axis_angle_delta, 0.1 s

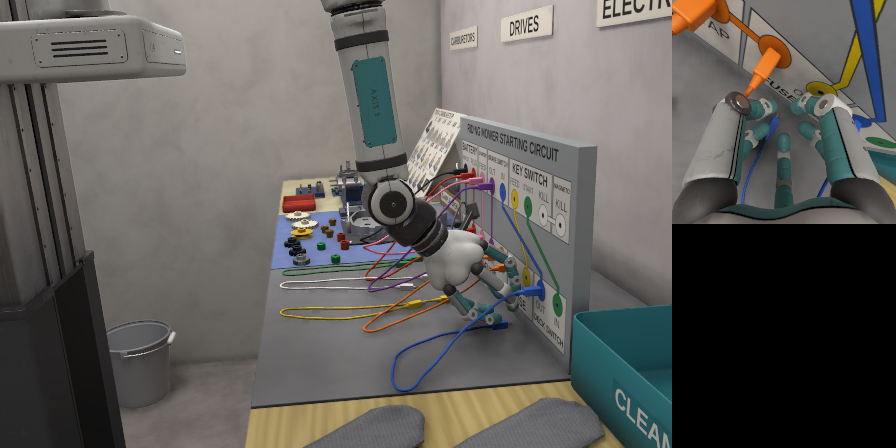R 669 -89 46, 70 2 -72, -19 -96 -21, 38, tips 0 -27 147, 25 -8 147, 16 22 147, -16 22 147, -26 -8 147. Base. Camera 375 -941 416, 5 97 -25, 100 -6 -6

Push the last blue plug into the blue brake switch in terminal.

position: 0.0 0.0 -0.8; rotation: -0.08 0.20 0.98 0.3; gripper: 3.8; thumb: 0.0 0.0 0.0; index: 0.0 0.0 0.0; middle: 0.0 0.1 0.0; ring: -0.1 0.1 0.0; little: 0.0 0.0 0.0
base: 0.0 0.0 0.0
